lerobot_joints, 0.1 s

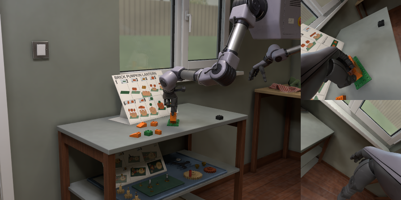R joints -41 68 124 17 -40 54, 365 -428 198, 0 0 -100, 100 0 0, 96, tips 15 -12 123, 26 105 124, 5 106 125, -16 106 122, -40 102 103. L joints -9 30 101 59 -65 -52, 388 344 70, 0 -1 -100, -62 78 0, 14, tips 14 -33 124, 22 -63 125, 5 -62 125, -12 -43 55, -28 -40 51. Torso joints 657. Base. Camera -910 1601 477, 75 -63 -18, -64 -77 0
{"right_j1.pos": -41.1, "right_j2.pos": 67.7, "right_j3.pos": 123.7, "right_j4.pos": 17.5, "right_j5.pos": -39.6, "right_j6.pos": 53.7, "right_grip.pos": 100, "right_thumb_x.pos": 15.0, "right_thumb_y.pos": -12.0, "right_thumb_z.pos": 123.1, "right_index_x.pos": 25.9, "right_index_y.pos": 105.4, "right_index_z.pos": 124.4, "right_middle_x.pos": 5.0, "right_middle_y.pos": 106.3, "right_middle_z.pos": 125.3, "right_ring_x.pos": -16.1, "right_ring_y.pos": 106.2, "right_ring_z.pos": 121.7, "right_little_x.pos": -39.7, "right_little_y.pos": 102.0, "right_little_z.pos": 103.2, "left_j1.pos": -9.5, "left_j2.pos": 30.4, "left_j3.pos": 101.0, "left_j4.pos": 58.8, "left_j5.pos": -65.5, "left_j6.pos": -52.4, "left_grip.pos": 15, "left_thumb_x.pos": 14.4, "left_thumb_y.pos": -32.7, "left_thumb_z.pos": 123.6, "left_index_x.pos": 21.9, "left_index_y.pos": -62.7, "left_index_z.pos": 124.6, "left_middle_x.pos": 5.0, "left_middle_y.pos": -61.7, "left_middle_z.pos": 124.8, "left_ring_x.pos": -11.8, "left_ring_y.pos": -42.8, "left_ring_z.pos": 55.3, "left_little_x.pos": -27.7, "left_little_y.pos": -39.9, "left_little_z.pos": 50.6, "t1.pos": 656.6, "forward.pos": 0.0, "left.pos": 0.0, "turn_left.pos": 0.0}

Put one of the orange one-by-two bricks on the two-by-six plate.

{"right_j1.pos": -41.0, "right_j2.pos": 67.5, "right_j3.pos": 123.7, "right_j4.pos": 17.6, "right_j5.pos": -39.7, "right_j6.pos": 53.3, "right_grip.pos": 100, "right_thumb_x.pos": 15.0, "right_thumb_y.pos": -12.0, "right_thumb_z.pos": 123.1, "right_index_x.pos": 25.9, "right_index_y.pos": 105.4, "right_index_z.pos": 124.4, "right_middle_x.pos": 5.0, "right_middle_y.pos": 106.3, "right_middle_z.pos": 125.3, "right_ring_x.pos": -16.1, "right_ring_y.pos": 106.2, "right_ring_z.pos": 121.8, "right_little_x.pos": -39.7, "right_little_y.pos": 102.0, "right_little_z.pos": 103.2, "left_j1.pos": -10.2, "left_j2.pos": 32.0, "left_j3.pos": 103.5, "left_j4.pos": 59.4, "left_j5.pos": -65.8, "left_j6.pos": -50.3, "left_grip.pos": 21, "left_thumb_x.pos": 14.4, "left_thumb_y.pos": -30.5, "left_thumb_z.pos": 123.9, "left_index_x.pos": 21.8, "left_index_y.pos": -65.7, "left_index_z.pos": 124.6, "left_middle_x.pos": 5.0, "left_middle_y.pos": -64.7, "left_middle_z.pos": 124.8, "left_ring_x.pos": -11.6, "left_ring_y.pos": -42.6, "left_ring_z.pos": 55.5, "left_little_x.pos": -27.4, "left_little_y.pos": -39.8, "left_little_z.pos": 50.9, "t1.pos": 656.7, "forward.pos": 0.0, "left.pos": -0.2, "turn_left.pos": 0.0}
